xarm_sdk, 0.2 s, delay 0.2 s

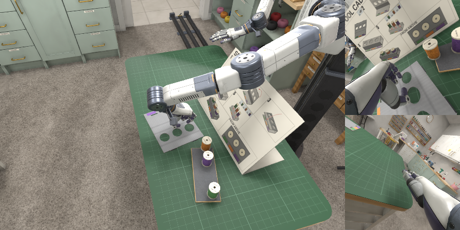R 434 -96 819, 27 11 -96, 89 34 30, 30, tips 56 104 74, 27 144 97, 4 153 102, -17 145 98, -40 122 85. L 474 536 814, 0 -1 -100, 68 73 -1, 16, tips 17 -25 106, 17 -69 107, 6 -43 74, -10 -40 66, -21 -39 60. Base. Camera 291 1112 1593, 24 -60 -76, -93 -37 0
right.set_servo_cartesian([434.2, -96.4, 819.5, 162.8, -0.1, 111.2])
right.set_gripper_position(264)
right.move_thumb(55.6, 103.8, 74.3)
right.move_index(26.5, 143.7, 96.5)
right.move_middle(4.1, 153.4, 102.0)
right.move_ring(-17.4, 144.7, 97.9)
right.move_little(-40.0, 122.4, 85.1)
left.set_servo_cartesian([473.6, 536.2, 814.1, -179.7, 0.3, 137.2])
left.set_gripper_position(143)
left.move_thumb(17.4, -25.1, 106.1)
left.move_index(17.1, -69.3, 107.3)
left.move_middle(6.4, -43.2, 74.2)
left.move_ring(-9.6, -40.4, 66.3)
left.move_little(-21.2, -39.1, 59.6)
base.move(0.0, 0.0, 0.0)

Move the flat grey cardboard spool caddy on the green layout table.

right.set_servo_cartesian([434.4, -96.5, 819.4, 162.8, -0.2, 111.2])
right.set_gripper_position(263)
right.move_thumb(55.6, 103.7, 74.4)
right.move_ring(-17.4, 144.8, 97.8)
left.set_servo_cartesian([473.7, 536.5, 799.8, -179.8, 0.2, 137.3])
left.set_gripper_position(145)
left.move_thumb(17.4, -25.0, 106.2)
left.move_index(17.1, -69.4, 107.3)
left.move_middle(6.4, -43.2, 74.3)
left.move_ring(-9.6, -40.4, 66.4)
left.move_little(-21.9, -39.1, 59.8)
